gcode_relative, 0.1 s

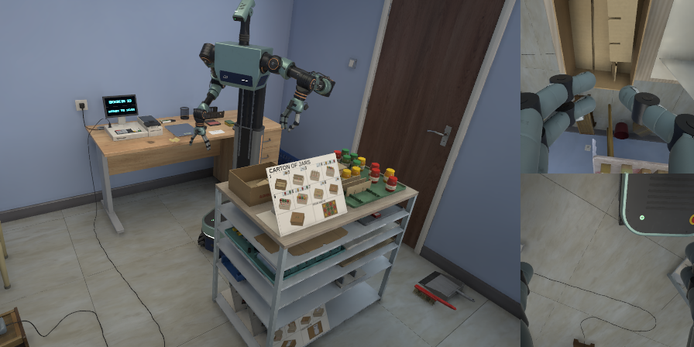R 96 -277 802, 0 1 -100, -9 100 1, 126, tips 0 -75 146, 12 74 147, -12 74 147. L 465 499 1221, 19 -21 -96, 48 87 -9, 20, tips 0 19 145, 12 -18 147, -12 -18 147. Base. Camera 1967 1054 1751, -82 -37 -45, -45 89 9

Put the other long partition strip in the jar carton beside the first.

T2 G91 G1 X0.0 Y0.0 Z0.0 A0.0 B0.0 C0.0 S19.0
M100 (base) -3.5 2.3 -0.1
